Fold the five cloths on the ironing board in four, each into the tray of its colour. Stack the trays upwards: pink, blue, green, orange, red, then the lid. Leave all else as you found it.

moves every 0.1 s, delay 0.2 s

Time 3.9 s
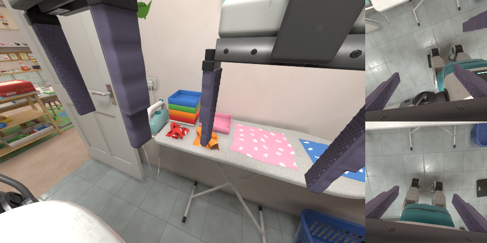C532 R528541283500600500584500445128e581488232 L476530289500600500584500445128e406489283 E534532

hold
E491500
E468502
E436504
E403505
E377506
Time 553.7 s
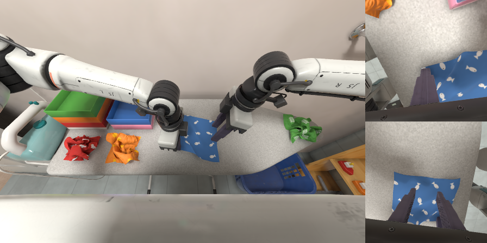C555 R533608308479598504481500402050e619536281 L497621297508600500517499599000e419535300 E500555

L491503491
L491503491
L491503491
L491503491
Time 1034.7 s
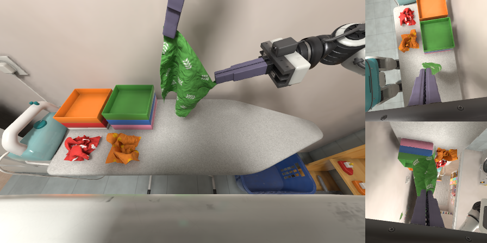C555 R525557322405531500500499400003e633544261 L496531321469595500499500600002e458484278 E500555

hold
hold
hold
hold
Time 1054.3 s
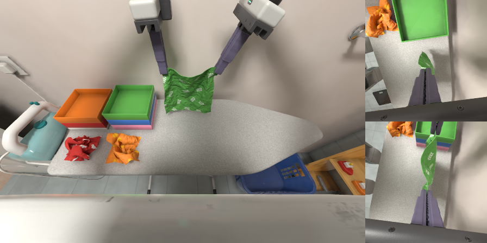C555 R530562338466594499499501600002e604505283 L488563337507600500500500600002e426497289 E500555

Re504523508
Re503523508
Re502524508
Re500523508
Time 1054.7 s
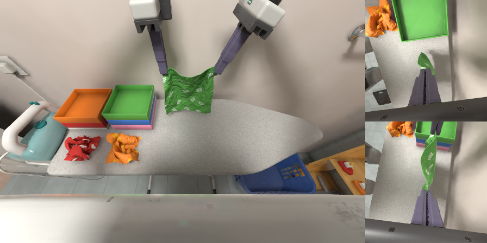C555 R530562338466594499499501600002e606515287 L488563337507600500500500600002e426497289 E500555

Re498523508
Re497524508
R502504501502500499500e499520505 L500503501501500500500
R505511502505501497500e505513499 L500509502503500501500
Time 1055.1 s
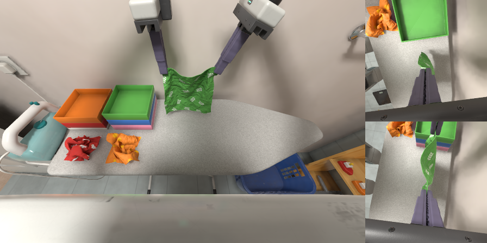C555 R530563338466594499499501600002e605526291 L488563337507600500500500600002e426497289 E500555

R506515500506501497500 L499514500505500501500
R504517496505500498500 L500516496505500500500e492497496
R502518491504500498500 L500517491504500499500e491497495
R501518486504500498500 L500517486503500500500
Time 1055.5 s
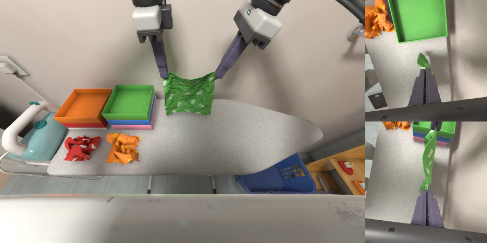C555 R532568337469595506500493600002e608530290 L488568337506600506500494600002e424497288 E500555

R501517482504500498500 L500517482503500500500
R501517481503500499500 L500518481504500500500
R500519482502500499500 L500519481503500500500
R500519482502500500500 L500519482502499500500
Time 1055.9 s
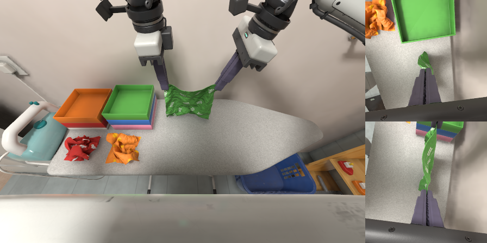C555 R532577329472595513500487599002e614533286 L488577329507599513500487599002e419495286 E500555

R500519482503500500500 L500519482502499500500
R500519481503500500500 L500519481503500500500
R500519481502500500500 L500518481
R500519481501500500500e508512493 L500518481502500500500
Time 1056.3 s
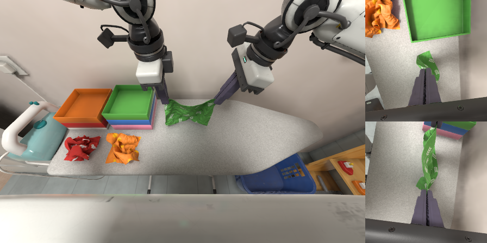C555 R532586321472595517500483598002e618537282 L488585321506598516500483599002e418495284 E500555

R500519481501500500500 L500519481e502496498
R500518480501500500500 L500519480e504495499
R500518480 L500518480500500500500e504497501
R500518481 L500517480501500500500
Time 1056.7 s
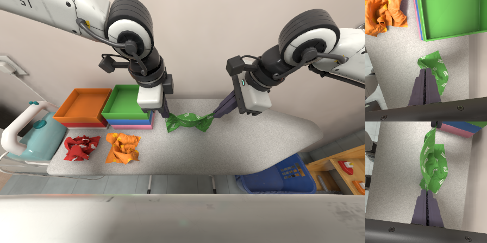C555 R533594313472594518500481598002e622541278 L488594312506598518499482598002e418494284 E500555

R500517482 L500517481
R500516482501500500500 L500516482
R500515481 L500515482
R500514482 L500514482
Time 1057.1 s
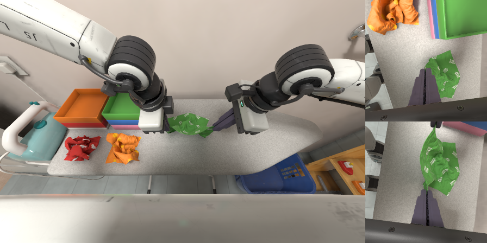C555 R532601305472594519500480598002e624544275 L488600305506598519500481598002e421493285 E500555

R500513483e501519495 L500512483
R500511484e497537494 L500511484
R500508487e497536493 L500508487
Re498519496 L500504493
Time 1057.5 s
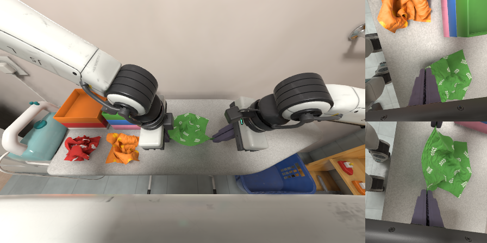C555 R532606298472594519500480598002e624554273 L488606297506598519499481598002e425493286 E500555

hold
hold
hold
R501499493496500500500 L499499495497500500500
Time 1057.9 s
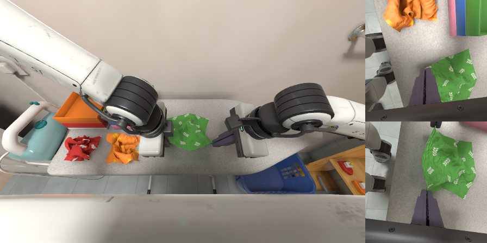C555 R533607296472594519500480598002e624558272 L488607296506598519500481598002e425493286 E500555

R502498487493500500500 L499499489494500500500
R501497485492500500500e501504499 L499499486493500499500
R501497484492500500500e497509500 L500498485493500499500
R500498484492500500500e491522500 L500497485492500500500
